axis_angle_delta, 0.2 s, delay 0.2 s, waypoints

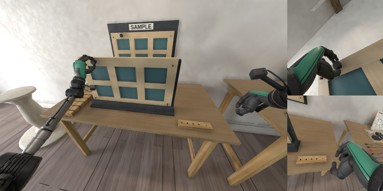R 533 -312 982, 17 27 -95, 88 -47 2, 8, tips 18 30 106, 18 63 108, 7 43 74, -10 40 66, -21 39 60. L 716 440 1121, 100 -3 2, 2 -9 -100, 27, tips 15 -24 124, 24 -67 126, 6 -65 126, -10 -40 66, -22 -39 59. Base. Head 10 24. Camera 168 16 1272, 82 16 -56, 17 -98 -3

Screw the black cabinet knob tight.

right position: 0.0 0.0 0.0; rotation: 0.04 0.98 0.20 0.1; gripper: 0.9; thumb: 0.0 0.0 0.0; index: 0.0 0.0 0.0; middle: 0.0 0.0 0.0; ring: 0.0 0.0 0.0; little: 0.0 0.0 0.0
left position: 0.1 -0.2 -0.1; rotation: 1.00 0.01 0.00 15.2; gripper: 0.9; thumb: 0.2 -2.8 -0.8; index: -0.2 1.5 -0.4; middle: -0.1 1.0 -0.4; ring: 0.0 0.0 -0.3; little: 0.1 0.0 -0.2
base: 0.1 -0.1 0.0
head: -0.1 0.1
